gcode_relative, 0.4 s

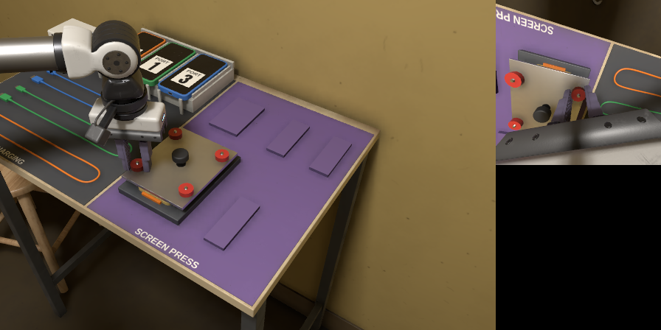R 651 83 901, 0 1 -100, -41 91 1, 24. Base. Camera 217 -362 1471, 64 33 -69, 48 -88 3

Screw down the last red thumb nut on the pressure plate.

G91 G1 X-0.9 Y0.4 Z-0.1 A-0.1 B0.1 C-10.1 S9.7
